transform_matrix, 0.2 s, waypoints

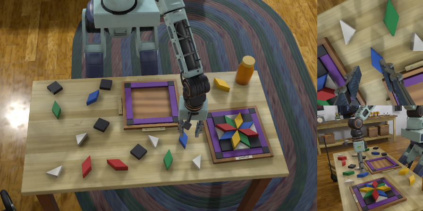R 583 232 74, -2 3 -100, -14 -99 -3, 44. Base. Camera 1348 -12 1334, -57 9 -81, 10 99 4
matrix: 0.990 -0.137 -0.015 0.583 -0.136 -0.990 0.034 0.232 -0.020 -0.031 -0.999 0.074; gripper: 0.044
base: 0.000 0.000 0.000

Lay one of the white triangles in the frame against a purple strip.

matrix: 0.985 -0.172 0.000 0.635 -0.172 -0.985 0.021 0.243 -0.003 -0.021 -1.000 0.070
